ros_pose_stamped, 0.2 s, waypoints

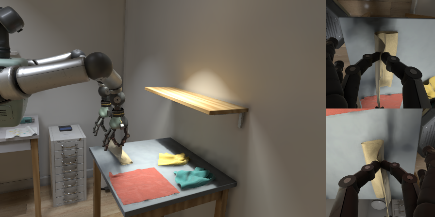R 543 -104 114, 9 0 -100, -100 -1 -9, 0, tips 0 -10 146, 23 78 145, 0 7 148, -23 78 145. L 530 114 114, 9 0 -100, 100 1 9, 0, tips 0 9 146, 23 -78 145, 0 -6 149, -23 -78 145. Base. Camera 252 -1187 560, 42 88 -22, 91 -42 7
right_pose: {position: {x: 0.5433, y: -0.1036, z: 0.1135}, orientation: {x: -0.711, y: 0.702, z: -0.032, w: 0.030}}
right_gripper: {position: 0.0000}
right_thumb: {thumb_x: 0.0000, thumb_y: -0.0095, thumb_z: 0.1456}
right_index: {index_x: 0.0230, index_y: 0.0775, index_z: 0.1454}
right_middle: {middle_x: 0.0000, middle_y: 0.0070, middle_z: 0.1481}
right_ring: {ring_x: -0.0230, ring_y: 0.0775, ring_z: 0.1448}
left_pose: {position: {x: 0.5296, y: 0.1140, z: 0.1137}, orientation: {x: 0.703, y: 0.710, z: 0.032, w: 0.034}}
left_gripper: {position: 0.0000}
left_thumb: {thumb_x: 0.0000, thumb_y: 0.0094, thumb_z: 0.1460}
left_index: {index_x: 0.0230, index_y: -0.0783, index_z: 0.1446}
left_middle: {middle_x: 0.0000, middle_y: -0.0058, middle_z: 0.1485}
left_ring: {ring_x: -0.0230, ring_y: -0.0776, ring_z: 0.1455}
base: {forward: 0.0000, left: 0.0000, turn_left: 0.000}

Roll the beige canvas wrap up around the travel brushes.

right_pose: {position: {x: 0.5453, y: -0.1034, z: 0.1152}, orientation: {x: -0.711, y: 0.702, z: -0.029, w: 0.026}}
right_thumb: {thumb_x: 0.0000, thumb_y: 0.0186, thumb_z: 0.1291}
right_index: {index_x: 0.0230, index_y: 0.0774, index_z: 0.1455}
right_middle: {middle_x: 0.0000, middle_y: -0.0332, middle_z: 0.1182}
right_ring: {ring_x: -0.0230, ring_y: 0.0783, ring_z: 0.1445}
left_pose: {position: {x: 0.5316, y: 0.1141, z: 0.1154}, orientation: {x: 0.703, y: 0.710, z: 0.030, w: 0.032}}
left_thumb: {thumb_x: 0.0000, thumb_y: -0.0189, thumb_z: 0.1294}
left_index: {index_x: 0.0230, index_y: -0.0783, index_z: 0.1444}
left_middle: {middle_x: 0.0000, middle_y: 0.0357, middle_z: 0.1178}
left_ring: {ring_x: -0.0230, ring_y: -0.0782, ring_z: 0.1448}
base: {forward: -0.0001, left: 0.0001, turn_left: 0.000}
